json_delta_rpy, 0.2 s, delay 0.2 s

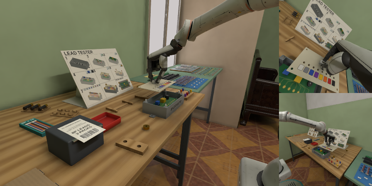R 624 -262 122, 8 0 -100, 100 -3 8, 1, tips 22 50 176, 23 81 178, 9 64 89, -14 61 79, -31 60 72. Base. Camera 255 513 317, 49 -82 -31, -85 -52 2

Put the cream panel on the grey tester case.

{"arm": {"position": {"x": -6.1, "y": 4.6, "z": -8.7}, "rotation": {"roll": 0.0, "pitch": 0.3, "yaw": -0.7}, "grip": 0.00}}
